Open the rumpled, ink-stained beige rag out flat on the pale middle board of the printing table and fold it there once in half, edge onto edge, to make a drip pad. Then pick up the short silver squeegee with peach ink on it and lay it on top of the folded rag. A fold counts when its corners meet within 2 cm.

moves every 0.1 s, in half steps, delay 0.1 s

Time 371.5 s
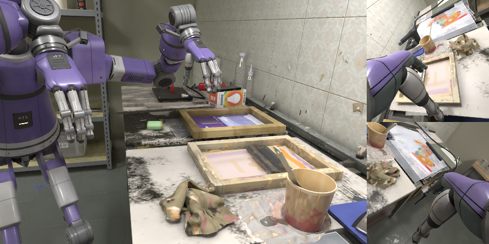C520 R450546372500600500562500422096t515488623i521606624m504606625r487607622e376508344 L513541448500600500438500578096t515512623i521394624m504394625r487393622e481544517

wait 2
Li501500500r500511501
Li502500500m501500500r500542494
Lm502500500r502564467
Li502500500r503552448
Lr503525455
Lr501504475
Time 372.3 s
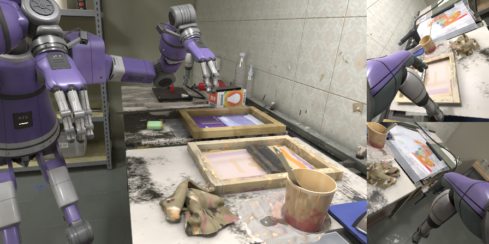C520 R450546372500600500562500422096t515488623i521606624m504606625r487607622e376508344 L513541448500600500438500578096t515512623i523395624m506394625r489456592e481544517

hold
Li500502501r500499496
L497504492t500494501i500509501m500506500
L495512480t500489501i500514501m500512500
L493522462500502500500t500489501i500512500m500512500
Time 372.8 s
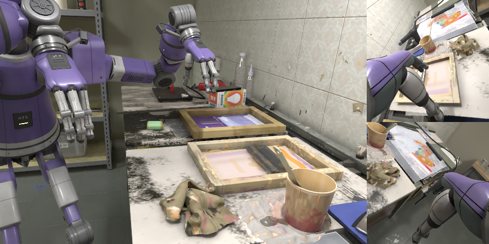C520 R450546372500600500562500422096t515488623i521606624m504606625r487607622e376508344 L513541447500600500438500578096t515511623i524398625m506395625r490460566e481544517

L489534443500504500500t500487500i500510499m500512500
L486542429500506500500t500487500i500511500m500512500
L483548419500506500500t500487500i500512500m500512500
L481548415498506501500t500487500i500513500m500512500
L481548415t500489500i500512500m501512500
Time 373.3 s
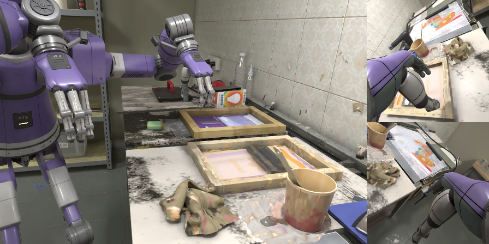C520 R450546372500600500562500422096t515488623i521606624m504606625r487607622e376508344 L510551432500600501441499581060t515491624i524418625m506415625r490459566e483536516

L483550413497504499500t500490500i500507500m501512500
L483550413497506499500t500491500i500505500m500505500
L483550413498506501500t500498500i500503500m500505500e517408428
L483550413498506501500t500497500m500503500
L483548415497506499500
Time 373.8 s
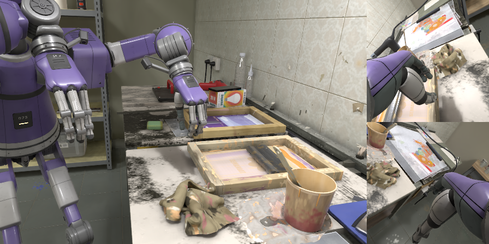C520 R450546372500600500562500421096t515488623i521606624m504606625r487607622e376508344 L505563409500600501444499583033t515477624i524430625m506428625r490459566e487509504

L484542423497504499500t501490498i499505499m500505498r500500498
L485534439498504501500t500498500i500501500m500501500r500501500
L489524455
L495514474m500498501r500500501
Li500499500
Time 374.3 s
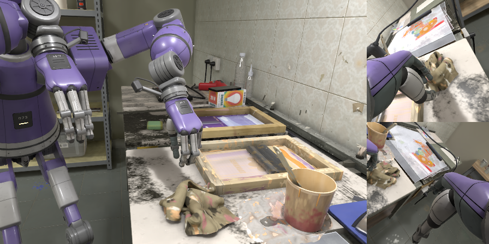C520 R450546372500600500562500421096t515488623i521606624m504606625r487607622e376508344 L501574392500600501448499585025t515473624i524433625m507433625r490460566e490500483

L499500498
hold
hold
L499506498
L499518498
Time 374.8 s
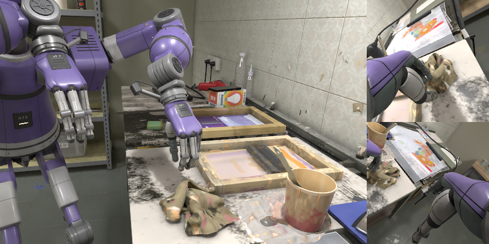C520 R450546372500600500562500422096t515488623i521606624m504606625r487607622e376508344 L501574390500600500448500585028t515474624i524432625m507432625r490460566e490500482

L499528496
L501536496
L501536496
L499538496
L498538494497502499500
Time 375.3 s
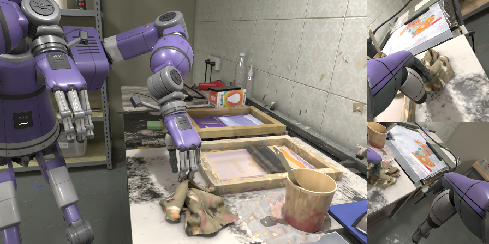C520 R450546372500600500562500422096t515488623i521606624m504606625r487607622e376508344 L501583389500600500448500585028t515474624i524432625m507432625r490460566e492502479

L500538494
L500534494
L499530496
L499520498
hold
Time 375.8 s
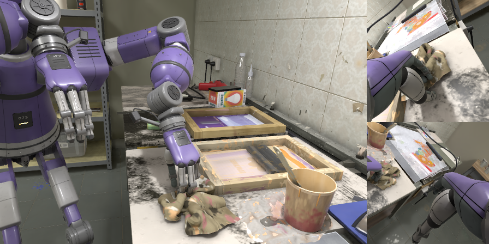C520 R450546372500600500562500422096t515488623i521606624m504606625r487607622e376508344 L501592388500600499449501586028t515474624i524432625m507432625r490460566e494507475

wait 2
Li500499500
L500502500
L500504500
L500506500
Lt500499500
Lt500495500i500503501m500504501
Lm500504500
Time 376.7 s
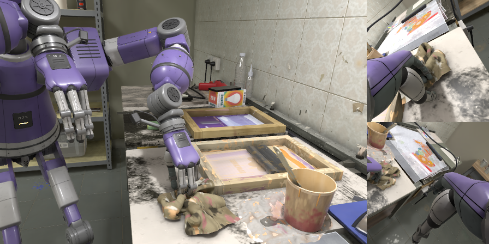C520 R450546372500600500562500422096t515488623i521606624m504606625r487607622e376508344 L501592388501600499449501586027t515474624i523432625m506432625r490460566e494507475

Lt500495500i500504500m500505500
Lt500496500i500506500m500506500
L499506503503500501500t500496500i500506500
Lt500496500i500506500m500505500
L499508503t500496500i500507500m500506500
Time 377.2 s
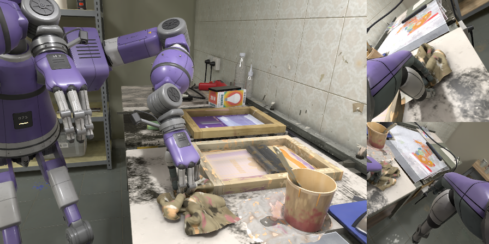C520 R450546372500600500562500422096t515488623i521606624m504606625r487607622e376508344 L501592387501600499449501586015t515468624i524437626m506439626r490460566e494507475

Lt500496500i500507499m500506500
Lt500495500i500508499m500506500
Lt500495500i500501499m500506500
L499506503t500495500m500506500
Lt499494500m500506500
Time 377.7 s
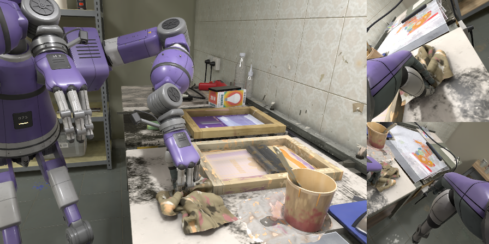C520 R450546372500600500562500422096t515488623i521606624m504606625r487607622e376508344 L501592387500600499449501586001t515462625i524445626m507448626r490460566e494507475

Lt499494499
L499508503t500493499m500502499
L499508503t500491497i499502499m499505497
Lt501481493i498507498m498510495r500500497
Lt503473487i498512496m498515492
